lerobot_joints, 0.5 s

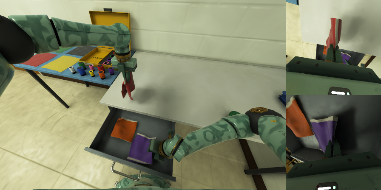R joints 71 35 -117 127 41 -60 145, 288 -40 719, 12 44 -89, -23 -86 -46, 4. L joints 118 13 -116 71 141 -91 62, 586 87 963, 0 0 -100, -26 -97 0, 4. Torso joints 268. Base. Head 0 49. Camera 174 0 1300, 66 0 -75, 0 -100 0
{"right_j1.pos": 71.3, "right_j2.pos": 34.9, "right_j3.pos": -117.1, "right_j4.pos": 127.3, "right_j5.pos": 41.0, "right_j6.pos": -60.5, "right_j7.pos": 145.2, "right_grip.pos": 4, "left_j1.pos": 118.3, "left_j2.pos": 13.4, "left_j3.pos": -116.0, "left_j4.pos": 70.7, "left_j5.pos": 141.0, "left_j6.pos": -90.7, "left_j7.pos": 62.3, "left_grip.pos": 3, "t1.pos": 267.7, "forward.pos": 0.0, "left.pos": 0.0, "turn_left.pos": 0.0, "pan.pos": 0.0, "tilt.pos": 48.7}

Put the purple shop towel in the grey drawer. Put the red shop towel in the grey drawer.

{"right_j1.pos": 70.7, "right_j2.pos": 35.5, "right_j3.pos": -118.5, "right_j4.pos": 125.9, "right_j5.pos": 38.4, "right_j6.pos": -58.2, "right_j7.pos": 144.9, "right_grip.pos": 5, "left_j1.pos": 118.2, "left_j2.pos": 13.3, "left_j3.pos": -116.1, "left_j4.pos": 70.7, "left_j5.pos": 141.0, "left_j6.pos": -90.7, "left_j7.pos": 62.3, "left_grip.pos": 2, "t1.pos": 268.0, "forward.pos": 0.1, "left.pos": -0.1, "turn_left.pos": 0.0, "pan.pos": -0.1, "tilt.pos": 48.6}
